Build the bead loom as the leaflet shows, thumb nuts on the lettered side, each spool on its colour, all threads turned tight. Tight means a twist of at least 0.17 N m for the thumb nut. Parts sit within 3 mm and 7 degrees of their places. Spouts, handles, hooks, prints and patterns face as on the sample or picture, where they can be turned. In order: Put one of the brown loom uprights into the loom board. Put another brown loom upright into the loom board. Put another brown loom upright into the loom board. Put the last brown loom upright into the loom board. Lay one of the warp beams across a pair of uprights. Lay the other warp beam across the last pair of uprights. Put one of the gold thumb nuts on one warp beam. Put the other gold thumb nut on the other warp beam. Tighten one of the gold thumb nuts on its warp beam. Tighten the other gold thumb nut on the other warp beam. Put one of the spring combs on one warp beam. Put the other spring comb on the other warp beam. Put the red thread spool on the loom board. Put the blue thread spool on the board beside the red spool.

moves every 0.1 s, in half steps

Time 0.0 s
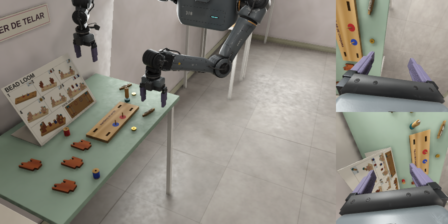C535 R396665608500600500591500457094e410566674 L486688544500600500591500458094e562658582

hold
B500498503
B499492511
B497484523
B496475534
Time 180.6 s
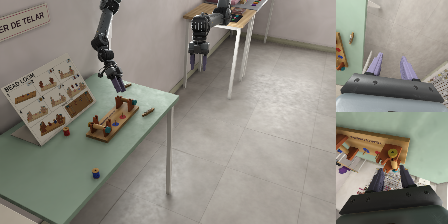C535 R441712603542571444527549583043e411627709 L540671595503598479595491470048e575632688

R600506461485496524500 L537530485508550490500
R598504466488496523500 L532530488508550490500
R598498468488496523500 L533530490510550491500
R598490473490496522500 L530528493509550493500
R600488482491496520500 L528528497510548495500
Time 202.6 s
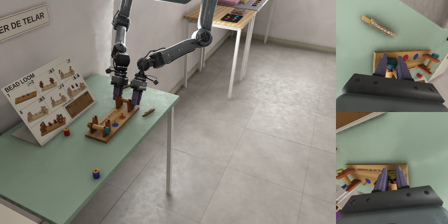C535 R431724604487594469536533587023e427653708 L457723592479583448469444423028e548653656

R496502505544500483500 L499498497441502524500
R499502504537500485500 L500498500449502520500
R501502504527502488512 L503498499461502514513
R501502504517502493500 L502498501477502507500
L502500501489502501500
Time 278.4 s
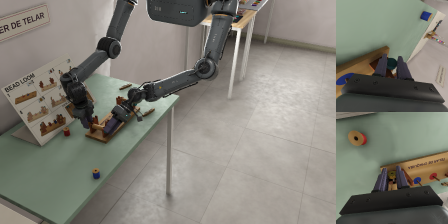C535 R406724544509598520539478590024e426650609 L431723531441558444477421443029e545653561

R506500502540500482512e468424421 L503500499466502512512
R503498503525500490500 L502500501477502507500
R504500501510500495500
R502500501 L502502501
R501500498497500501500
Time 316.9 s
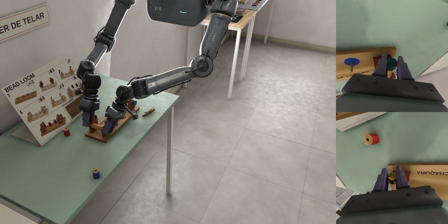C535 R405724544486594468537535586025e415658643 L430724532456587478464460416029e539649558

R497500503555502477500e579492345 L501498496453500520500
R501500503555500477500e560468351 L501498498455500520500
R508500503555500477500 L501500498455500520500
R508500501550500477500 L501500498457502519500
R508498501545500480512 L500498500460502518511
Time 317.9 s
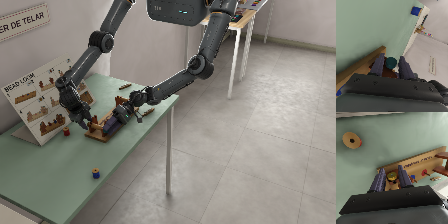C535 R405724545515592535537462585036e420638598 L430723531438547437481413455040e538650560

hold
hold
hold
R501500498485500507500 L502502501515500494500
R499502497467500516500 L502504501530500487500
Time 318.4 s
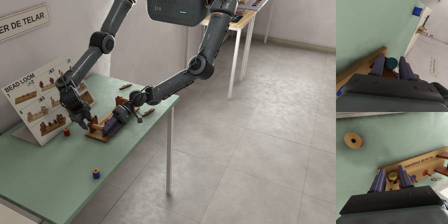C535 R405723544513594530538467586036e421641601 L430723531439551439479416451040e539650559

R498504499455500520500 L504504501538500481500
R496502499450500523500 L501502503543500481500
R496500499448500522500 L499500502545500480500
R499500496445500523500 L503504503548500478500
R502500494445498523500 L502504505548500478500
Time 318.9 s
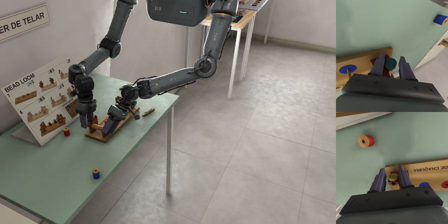C535 R404724544492598485540518590036e421659634 L431723531451580465467446422040e542650557

R506498496449498520500 L504502506545502482500
R503498497455498518486 L502500505538502483487
R503498499471498511500 L503500503523500489500
R498500499488500504500
R499500497
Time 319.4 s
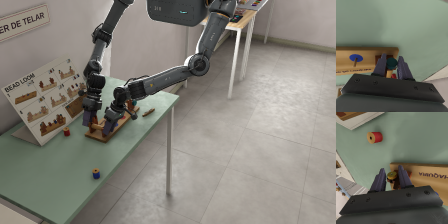C535 R405723543480587454535550580029e408655655 L431724532461591489462473411030e533647559

hold
hold
hold
R499502502513500494500 L499502497490500505500
R499502502530500487500 L498500495475500510500
R499502502545500482500 L499500496463500515500
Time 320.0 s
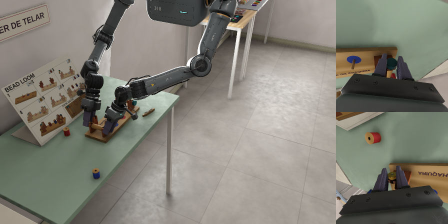C535 R405724543484592464537540584025e411657649 L431724532458589481463464414029e537649559

R497502503552502478500e575512363 L499500496455500520500
R499500504555502477500e578494347 L501498496452502522500
R502500505555500477500e560468351 L501498498453502520500
R505500504553500476500 L501500498455500520500
R508500503550500477500 L501498498457500519500
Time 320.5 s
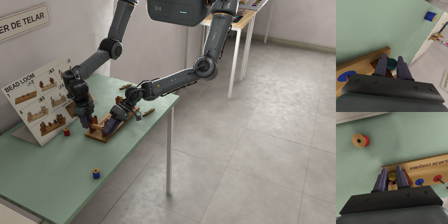C535 R405724544503600507540492591025e426652612 L431723531445567450472429435029e543650557

R508498501545500480511 L501498498461500516500e469500515
R506498502532500486500 L500498500473502512500
R504498501
hold
hold
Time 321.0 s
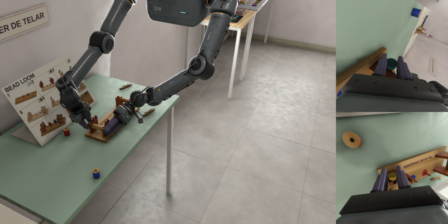C535 R406724545515592535537462585034e420639598 L431723531438547437481413454029e538650559

hold
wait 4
L497500501
hold
hold
hold
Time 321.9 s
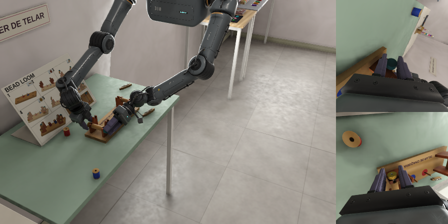C535 R406724545515593535537462585036e420639598 L431723531438547437480413454029e538650559

R499500497485500507500 L499500502500500500490
R497502497468500514500 L499500502500500500490
R497504501455500518500 L499500502500500500490
R496502501450500523500
R496502501447500524500
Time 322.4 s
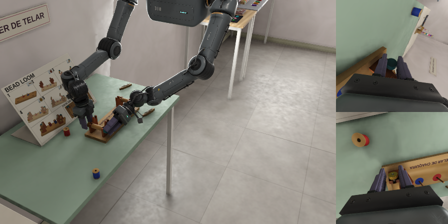C535 R405724544501600505540495591036e425654617 L431723531438547437480413454029e538650559

R499500497445500523500
R502498494445500523500
R504500495449498520500
R503500499455498518484
R500498500471498511500
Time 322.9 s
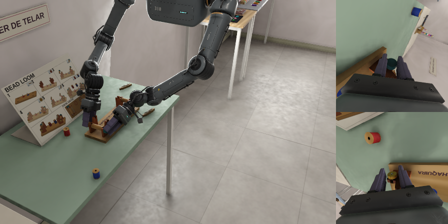C535 R405723543481589459535545582036e409656652 L431723531438547437480413454028e538650559

hold
hold
hold
hold
hold
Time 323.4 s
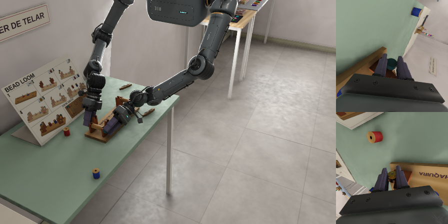C535 R405723543481587454534550580024e407655655 L431723531439547437480413454028e538650559

R498502499515502494500
R497502501532502488495
R497504501545502482500
R497504503552502478500e575512363
R498502506554502479500e577492351
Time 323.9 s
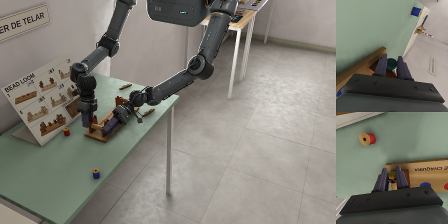C535 R405724544495599488539514591024e419659634 L430723531439547436481413454028e538650560

R502502505549502481500
R505500504538500483500
R503500503520500490500
L502500501500500500500
hold
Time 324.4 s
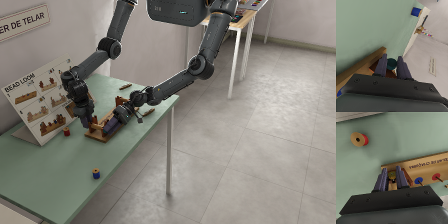C535 R405724544504599510540489591023e426652613 L431723531439547437481413454028e538650560

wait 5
L503500499
hold
hold
R499502502515500494500
R501502503530500487500
R501500503535500485500e475438432
R503500503530500487500
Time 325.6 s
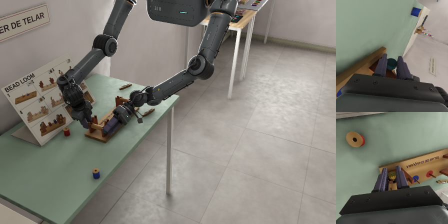C535 R405724544512595527538470588023e422643602 L431723531439547437481413455028e538650560

R501500503517500493500
R501500503507500498500
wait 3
R500500500500500500512
hold
hold
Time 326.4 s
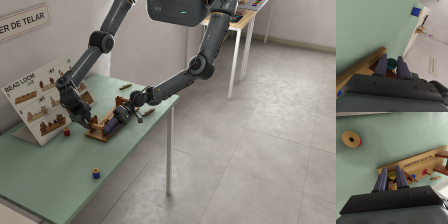C535 R406724545515592535537462585023e420638598 L431723531438547437480413454028e538650559

hold
L500500500
R500500500
R501500498490500503500
R499502497475500510500
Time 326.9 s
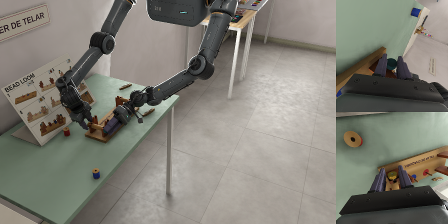C535 R406723544513595530538468587035e421640599 L431723531439547437481413454028e538650560

R498504499462500517500e524570572
R496502499455500520500
R494500498452500523500
R497500497450500523500
R499500496446500521500
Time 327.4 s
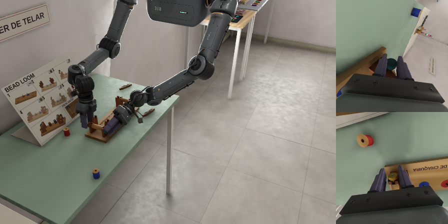C535 R405724544493599486540516590035e422658628 L431723531439547437481413454028e538650560

R502498494446498521500
R504498495450498521500
R501498496461498516484
R498498499478500509500
hold
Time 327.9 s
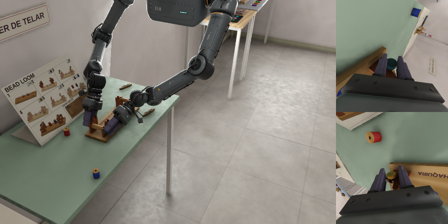C535 R405724544480587455535549580035e407655654 L431723531439547436481413454028e538650560

R497500497497500501500
R497500497
L500500500
R498502499504500499500
R497502501520500492494
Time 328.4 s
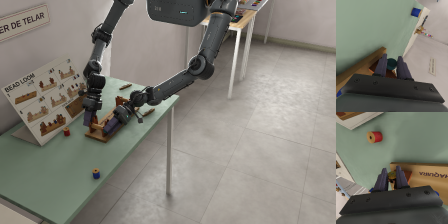C535 R405723543481588457535547581024e407655654 L431723531439547436481413454028e538650560

R497502501535500485500e554526430
R496502501547502480500e587530388
R494502504555504477500e593510354
R498502506554502479500e574486354
R501500504547500480500
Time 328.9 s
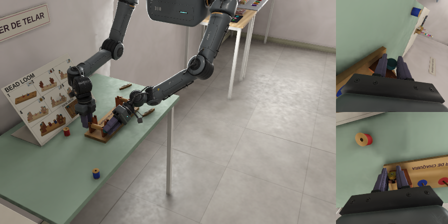C535 R405724544500600500540500592024e427658624 L430723531439547436481413455028e538650560

R505500504532500486500
R503500503515500494500
hold
hold
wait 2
R500500500503500499500
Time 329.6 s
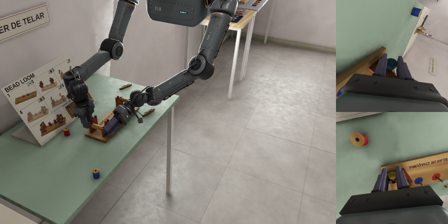C535 R405724544504599510540489591024e428654614 L431723531438547437481413454028e538650560

R499500502515500494500
R501500503527500488500
R502500501532500486500
R502500501530500487500
R501500503518500491500
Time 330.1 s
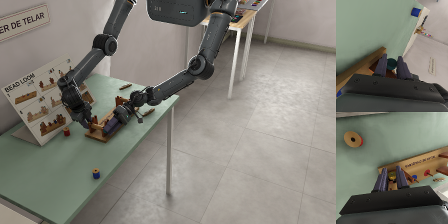C535 R406724545514593533537465586024e422642600 L431723531439547436481413454028e538650560

hold
hold
R500500500
hold
hold
R500500500500500500512
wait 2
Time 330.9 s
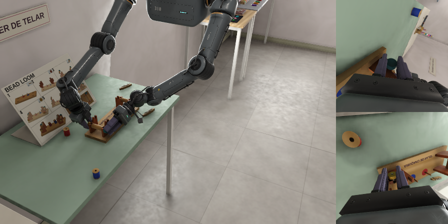C535 R406724545515593535537462585028e421640599 L431723531438547437481413454028e538650560

hold
hold
hold
R501500498492500504500
R499502497475500510500
R498504499462500519500
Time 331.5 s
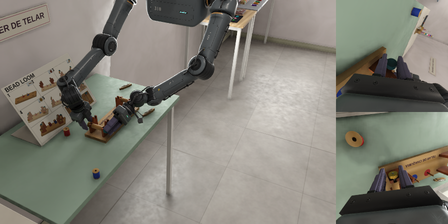C535 R405723544513595530538467587036e424645603 L431723531438547437481413454028e538650560

R496504501452500522500
R496500499447500524500
R496500499445500523500
R501500496445498523500
R504500495445498523500
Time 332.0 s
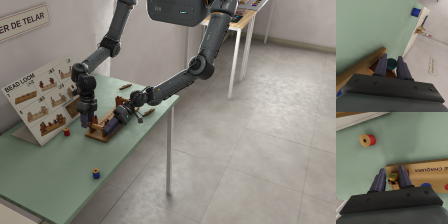C535 R404724544489597479539524589036e419660639 L431723531439547437481413454028e538650560

R506500496451498519500
R500500500466500513483
R498500499483500507500
hold
hold
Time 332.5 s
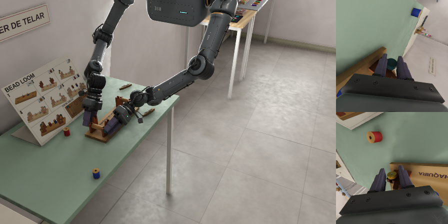C535 R405723543480587454534550580031e408655655 L431723531439547436481413454028e538650560

hold
hold
R497500501508500496500
R497502501523500489495
R497502501538502483500
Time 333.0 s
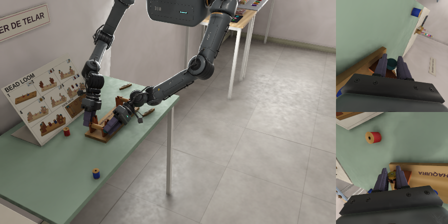C535 R405724543484591461536542583024e411657651 L431723531439547436481413454028e538650560

R497502503549502481500e572516377
R497500503554502479500e578498349
R499500504552502478500e562478357
R501500503545500482500
R503498503527500488500
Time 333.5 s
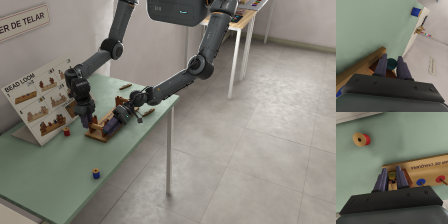C535 R405724544503600506540494592023e427655617 L430723531439547436481413455028e538650560

hold
R501500503503500499500
hold
hold
R500500500515500494500
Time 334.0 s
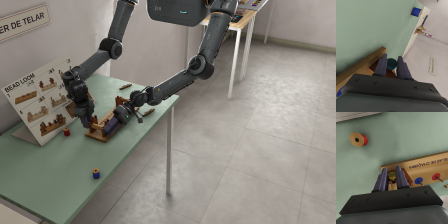C535 R405724544505599510540489591023e427653614 L431723531438547437481413454028e538650560

R500500500527500488500
R502500501532500486500
R501498503532500486500
R501498503520500492500
hold
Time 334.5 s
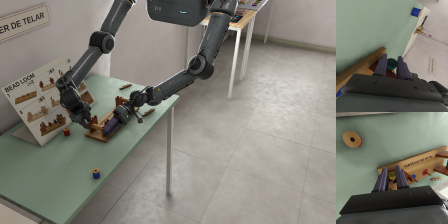C535 R406724545515592535537462585023e420638598 L431723531438547437481413454028e538650560

hold
hold
hold
R500500500500500500512
hold
hold
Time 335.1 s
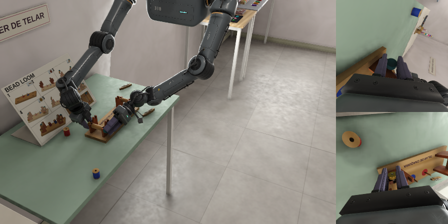C535 R406724545515592535537462585023e421638598 L431723531438547437481413454028e538650560

hold
hold
hold
R501500498490500503500
R499502497475500510500
R498504499462500517500
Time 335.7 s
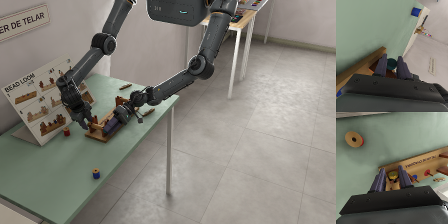C535 R405724544511596527538471588035e423644603 L431723531438547437481413454028e538650560

R498504499454500522500
R496500499450500523500
R496500499445500523500
R498500495443500523500
R504500495446498521500
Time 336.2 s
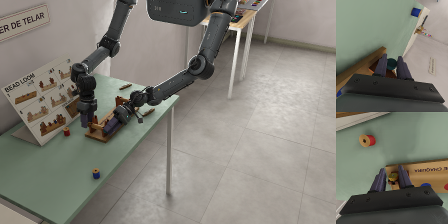C535 R404724544490597479539523589035e419659638 L431723531439547437481413454028e538650560

R504498495453498520500
R501498498463498515484
R498498499480500508500
hold
R497500497497500501500
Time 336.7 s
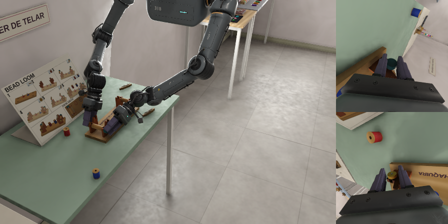C535 R405723543480587454535550580029e408655655 L431723531439547436481413454028e538650560

hold
hold
R497502501507500498500
R497502501522500491494
R497504501538502483500
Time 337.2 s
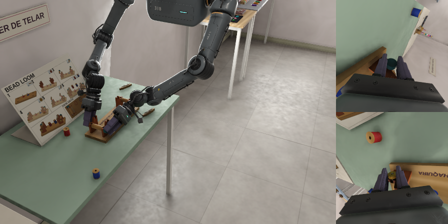C535 R405723543482589458535546581024e410656651 L431723531439547436481413454028e538650560

R497504503550502479500
R496502505554502479500e575502350
R499500504551500480500e565482355
R503500503545500482500
R503498503530500487500
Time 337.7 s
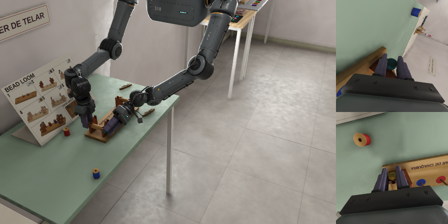C535 R405724544502600505540495592023e426655617 L430723531439547436481413454028e538650560

R504498501
R502498501503500499500
hold
hold
R500500500515500493500
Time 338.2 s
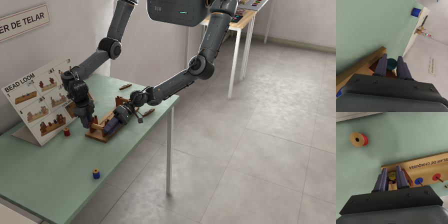C535 R405724544504599510540489591023e426653613 L431723531438547437481413454028e538650560

R500500500530500487500
R502498501534500487500
R503498503532500486500
R501498503520500490500
hold
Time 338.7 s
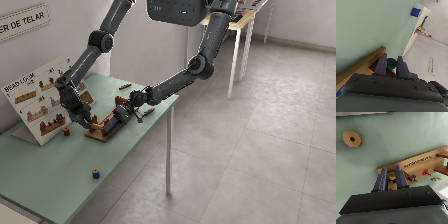C535 R406724545515593534537463585024e420637597 L431723531439547436481413454028e538650560

hold
hold
hold
R502498501500500500490
hold
R500498500
